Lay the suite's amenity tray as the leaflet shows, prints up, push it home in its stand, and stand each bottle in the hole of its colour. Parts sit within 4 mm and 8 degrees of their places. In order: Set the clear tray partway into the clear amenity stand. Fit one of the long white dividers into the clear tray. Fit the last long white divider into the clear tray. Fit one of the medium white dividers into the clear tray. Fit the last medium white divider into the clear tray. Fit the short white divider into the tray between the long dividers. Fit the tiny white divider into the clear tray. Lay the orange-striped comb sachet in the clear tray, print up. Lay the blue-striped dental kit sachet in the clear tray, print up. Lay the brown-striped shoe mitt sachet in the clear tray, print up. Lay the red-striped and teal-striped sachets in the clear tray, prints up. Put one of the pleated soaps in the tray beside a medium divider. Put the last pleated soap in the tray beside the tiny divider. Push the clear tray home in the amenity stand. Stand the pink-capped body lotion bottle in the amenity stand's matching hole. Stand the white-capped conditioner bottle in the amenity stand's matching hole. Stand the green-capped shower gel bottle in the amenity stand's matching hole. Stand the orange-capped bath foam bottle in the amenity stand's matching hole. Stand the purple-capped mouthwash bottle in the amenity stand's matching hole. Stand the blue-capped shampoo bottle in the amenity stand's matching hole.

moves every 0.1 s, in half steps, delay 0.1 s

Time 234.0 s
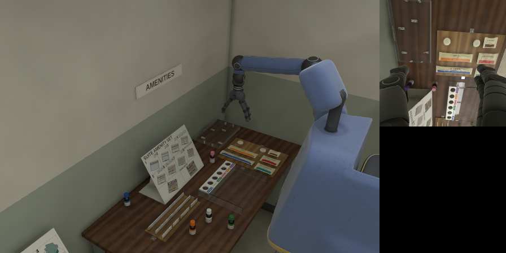C530 R575767749499600499583500445152t500408677i515590678m485590678e664663689

hold
hold
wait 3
R501494494
R501492494
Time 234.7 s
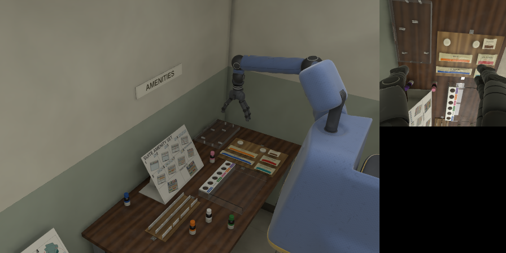C530 R575766749500600500584500445152t500408677i515590678m485590678e664663689

R501492494
hold
hold
hold
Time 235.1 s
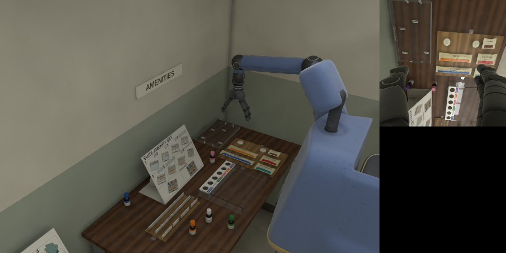C530 R575766748500600500584500445152t500408677i515590678m485590678e664663689

R500506504t500508500i500492500m500492500e486496501
R499516512t500512500i500488500m500488500e476492502
R498520518t500511500i500489500m500489500e470498503
R498522518t500509499i500490499m500490499e472504504
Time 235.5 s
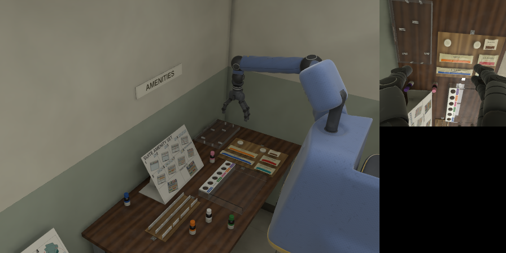C530 R575768750500600500584500445139t500418677i515580679m485580679e662661689

R498528522t500506499i500489499m500489499
R496532528t500506500i500489500m500489500
R497536530t500506500i500488500m500488500
R497536530t500507500i500488500m500488500
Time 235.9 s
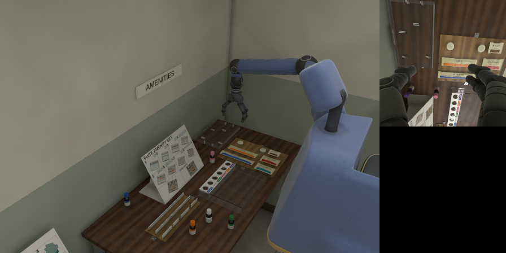C530 R574776756500600499584499445118t500427677i515567678m485567678e656662690

R495536530t500508500i500488500m500488500
R495536530t500509500i500488500m500488500
R497536530t500509500i500488500m500488500
R495536530t500509500i500488500m500488500
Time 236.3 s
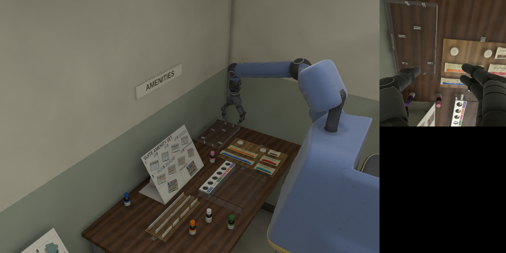C530 R573785765500600499584499445089t500438677i515550678m485550678e647668690

R497536530t500509500i500488500m500488500
R495536530t500510500i500488500m500488500
R497536530t500510500i500488500m500488500
R496536528t500512500i500488500m500488500
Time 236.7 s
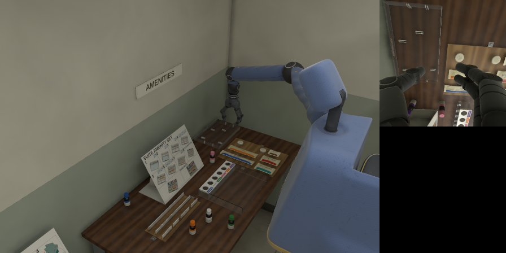C530 R572794772500600499584499445063t500450677i515535678m485535678e637673691

R496534522t500512500i500488500m500488500
R497530514t500512500i500489500m500489500
R501530510t500512500i500495500m500495500
R499528508502498502500t500512500i500496500m500496500
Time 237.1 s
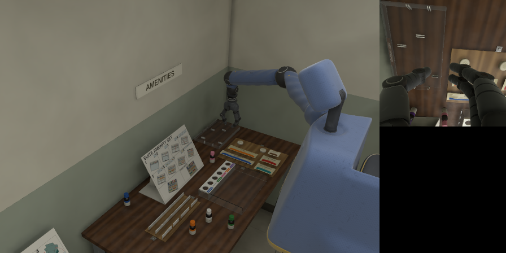C530 R571801776500600499583499445037t500463677i515523678m485523678e631678690

R500524502t500512500
R502516500502500500500t500502499i500496499m500496499
R502514496t500508497i500492498m500492498
R500512496t500503500i500499500m500499500
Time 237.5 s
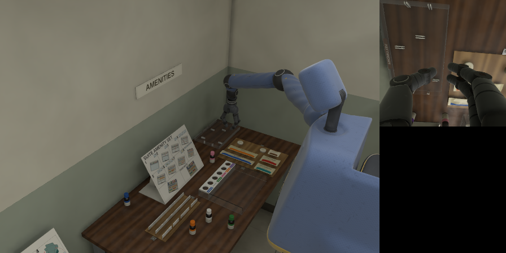C530 R571807778500600500584500446021t500475676i515518677m485518677e628682690

R500506496t500509498i500496499m500496499
Rt500499501i500504501m500504501
Rt500499501
hold
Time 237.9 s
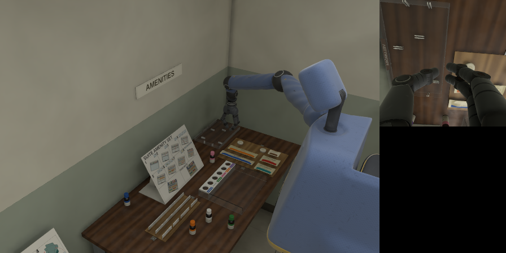C530 R571809778500600500584500446016t500479675i515518677m485518677e628683690

R502498496
R504516498
R508536499500502500500
R510554499
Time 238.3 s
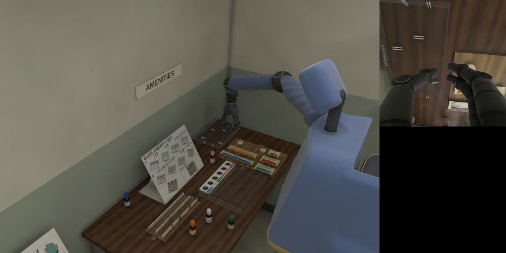C530 R571813778500600500584500445020t500478676i515520678m485520678e626686689

R510560501502502500500
R510554501
R506540499
R503528494
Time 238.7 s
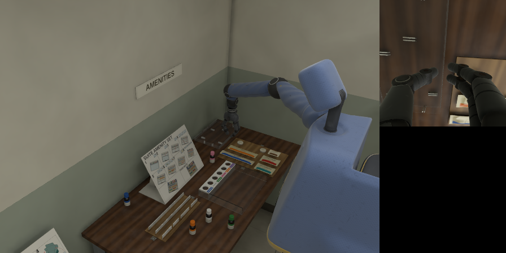C530 R573824779500600500583500444020t500478676i515520678m485520678e623693688

R503520494
R505510494
hold
hold
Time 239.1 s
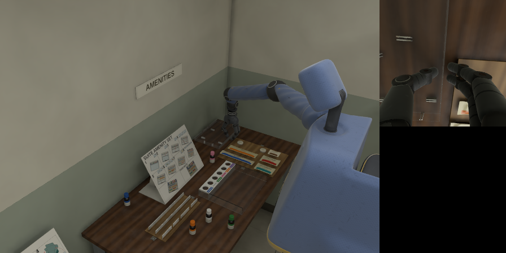C530 R573828779500600500583500444020t500478676i515520678m485520678e621697688

hold
hold
hold
R503494494
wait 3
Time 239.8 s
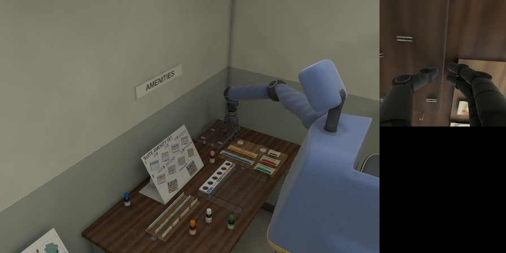C530 R573828779500600500583500444020t500478676i515520678m485520678e622697688

Rt500504500i500495500m500495500
hold
Rt500505500i500495500m500495500
Rt500504500i500495500m500495500
Rt500504500i500495500m500495500
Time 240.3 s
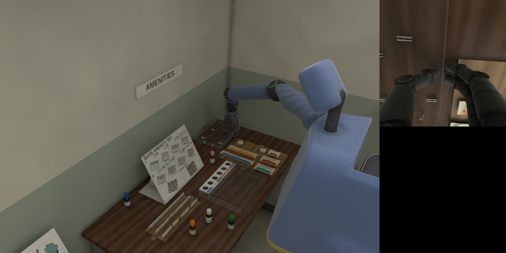C530 R573828779500600500583500444009t500483676i515515678m485515678e622697688

Rt500504500i500495500m500495500
Rt500504500i500495500m500495500
Rt500504500i500498500m500495500
Rt500502500i500500499m500500499
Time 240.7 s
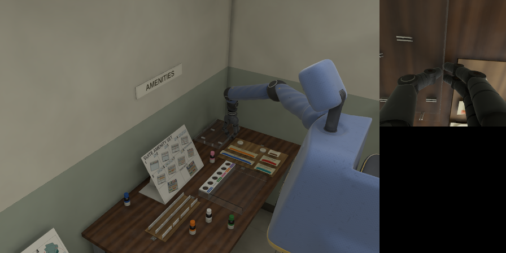C530 R573828779500600500583500444001t500487677i515511679m485510679e622697688

Rt500507497i500493497m500494497
Rt500515492i500487494m500487494
Rt500520489i500482492m500482492
hold
R505486494502502504500
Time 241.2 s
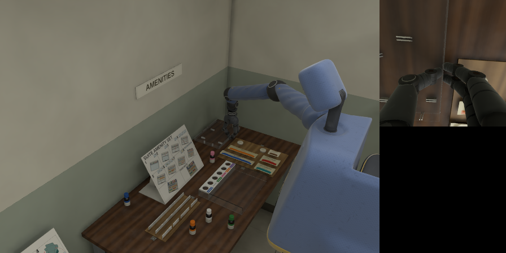C530 R573828779500600500583500444000t500489676i515509678m485509678e621697688

R507468493507502511500
R511452491511500515500
R511440489512500519500
R509438491512500521500
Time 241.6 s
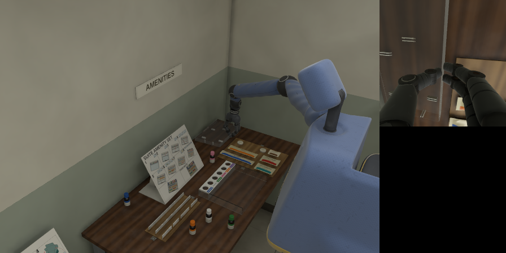C530 R574822779493600506583509444000t500488676i515509677m485509677e636691690

R507440491512500521500
R505444490512500521500t500522489i500485494m500485494
R505442490512500521500
R506444482512506519500
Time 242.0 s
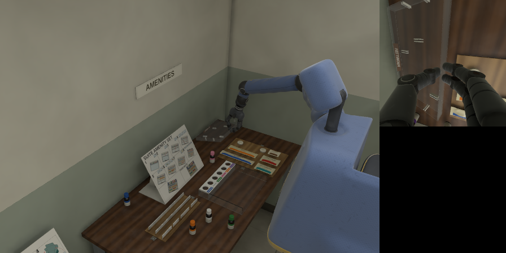C530 R575810778478596516580527446000t500485677i515508677m485508677e664684690

R505450468513516517500
R500464454509526515500
R499482444505534508500t500524487i500487494m500486494
R495492441502538504500
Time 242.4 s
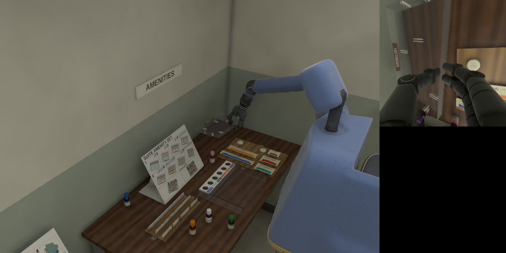C530 R575803770474593526567537435000t500485678i515508677m485508677e680682687

R491496439500538502500
R493496439500538502500
R495494439502540502500e494500501
R497494440502540502500e488496503
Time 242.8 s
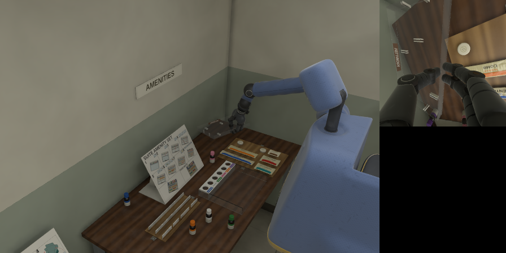C530 R574803758483593532545536419000t500485677i515508677m485508677e681682686

R495492439502538502500e484502503
R495494439502538500500e479504506
R493496439502538500500
R491496441502538500500
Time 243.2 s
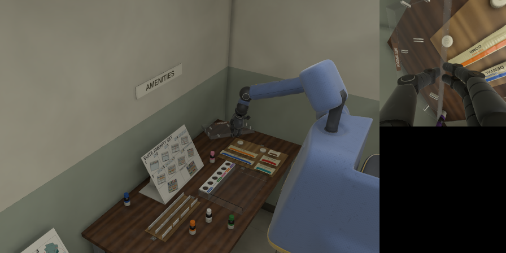C530 R574803747491593536523537410000t500485678i515508677m485508677e679682687

R493496441500538500500
R495494439500540500500
R495494439502540498500t500525486i500488495m500487494
R493494441502538498500
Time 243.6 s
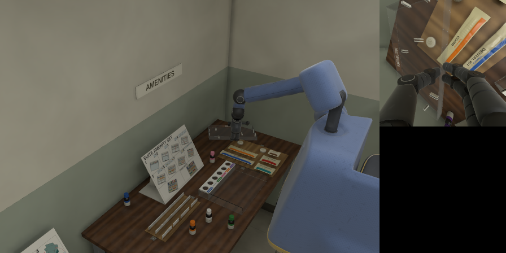C530 R573803734503593536493536407000t500485677i515508677m485508677e670683689

R493496441502538498500
R493496441502538498500e443492509
R491496441502540498500e431474510
R489494441502540498500
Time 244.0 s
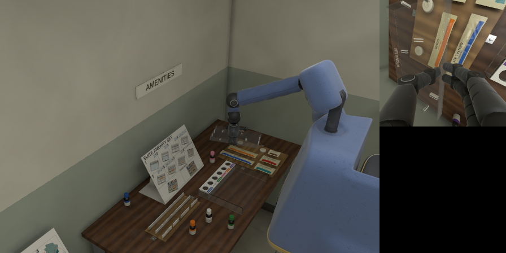C530 R572803723511593535470537412000t500486677i515508677m485508677e663683690

R489494441500540498500
R491496443500538498500
R491496445500538498500
R487496443500540496500
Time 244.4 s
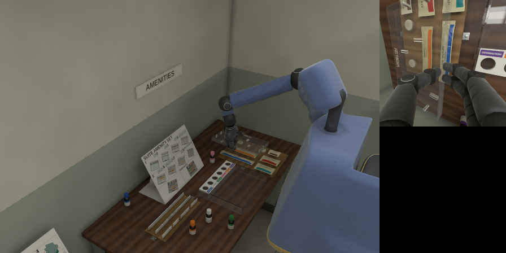C530 R569803710521593529444536426000t500486677i515508677m485508677e649681691

R487496443502540496500
R485492442502540496500
R489494443500538498500e412428490
R489494445500538498500e417428489
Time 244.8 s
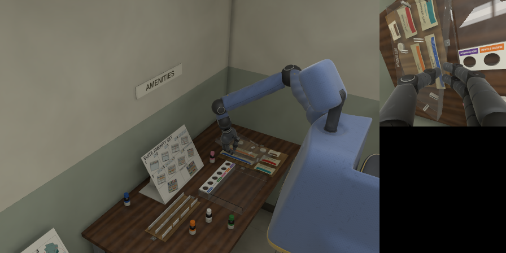C530 R567804698529593522425536445000t500486677i515508677m485508677e634672690

R489492443500540498500e433460490
R489494443500540498500e449492492
R491498445500540496500e451490492
R489496445500540496500t500526486m500487495e455490492
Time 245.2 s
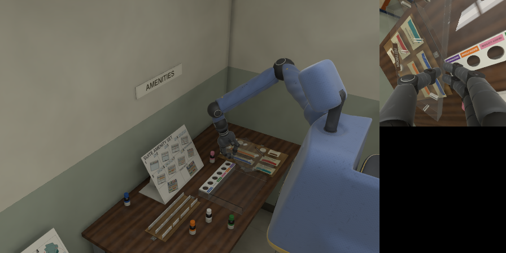C530 R565804688534593514413536466000t500486677i515508677m485508677e626666689

R487492445500540498500e460494493
R489496443498538498500e474508496
R489494443498538498500e470496493
R489496443498540498500e470492493
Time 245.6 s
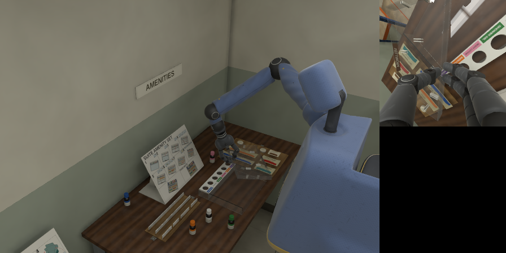C530 R562804675536593502407536495000t500486677i515509677m485509677e619664687

R489494445500540498500e474498494
R489496445498538498500
R489496445498538498500
R491496445498540498500
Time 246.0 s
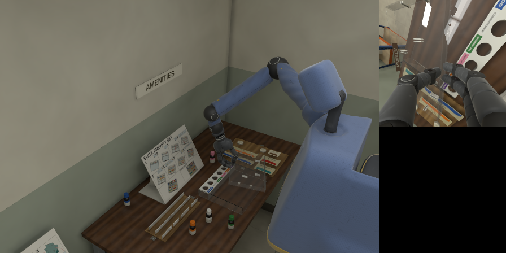C530 R560804663535593491409536522000t500486677i515509677m485509677e618664687

R491496445498540498500
R493496445498536498500
R492498449498534498500t500526485i500488496m500488495e500516500
R498504458498526498500
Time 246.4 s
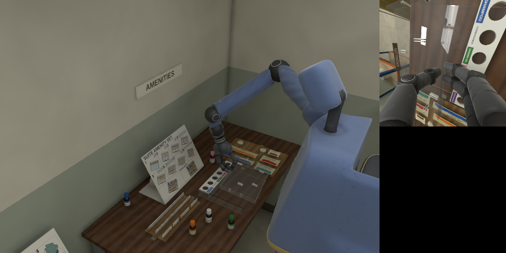C530 R558804652532593482419536546000t500486677i515509677m485509677e620668688

R507514470498514498500
R512516481498506498500
R509506491
hold
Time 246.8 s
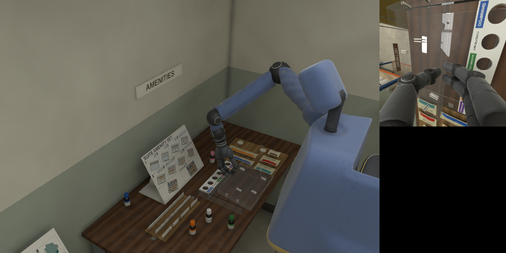C530 R559808648530593480422536551000t500486677i515509678m485509677e622671689

hold
R500494498496500496500
hold
hold
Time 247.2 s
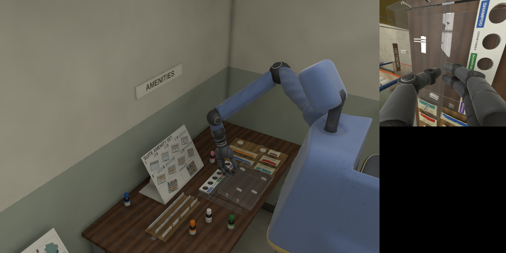C530 R559808648531593479423537551000t500486677i515509678m485509677e622671689

hold
hold
hold
R500496498
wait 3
R500504504
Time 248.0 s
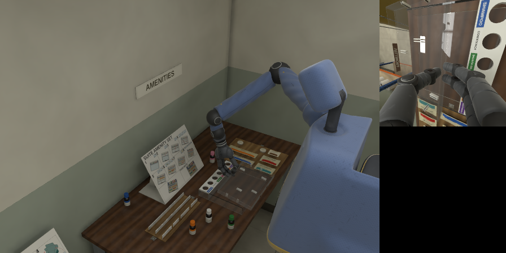C530 R559808648531593479423538551000t500486677i515509678m485509677e621671688

R497512508498500498500
R497520506t500527484i500489496m500488496
R500522500
R502524496
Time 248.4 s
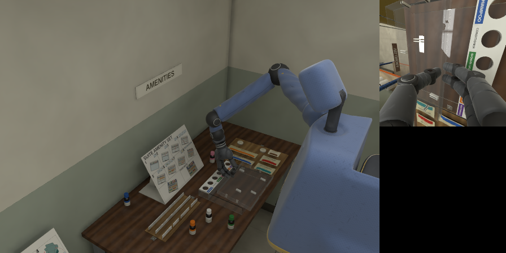C530 R559812650531593479423538551000t500486677i515509678m485509678e620674688

R500526496
R500532498
R500534498500500502500
R502526496505500508500
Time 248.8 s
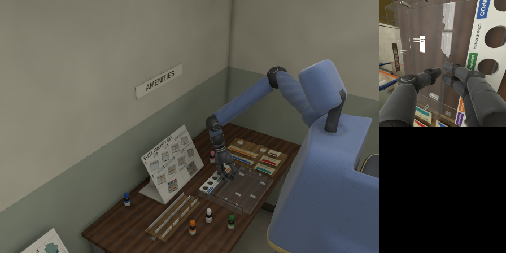C530 R559820650531593479422537551000t500486677i515509678m485509678e619678688

R505516494511500517500
R506510495514500521500
R506510495514500521500e570526508
R505510494514500523500e572528506
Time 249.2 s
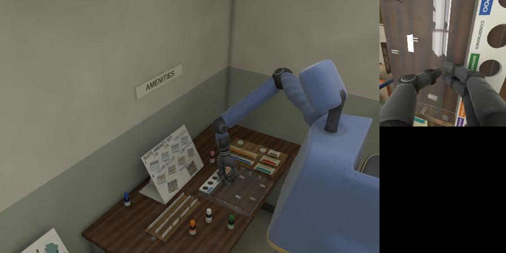C530 R559824649516598489418520554000t500488676i515509678m485509678e630681690

R505508494514500523500e570518506
R503506494514502521500
R505508492512502519500
R505502494511500517500
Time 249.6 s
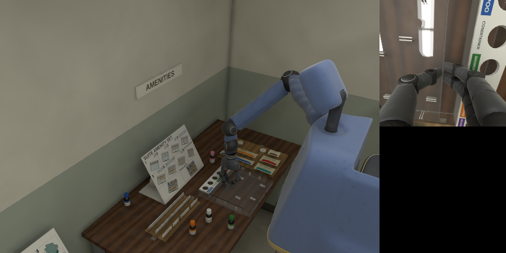C530 R560827649500600499417501555000t500490675i515509678m485509678e641684691

R502500496507500511500i500487495m500487494
R502498496503500506500
hold
hold
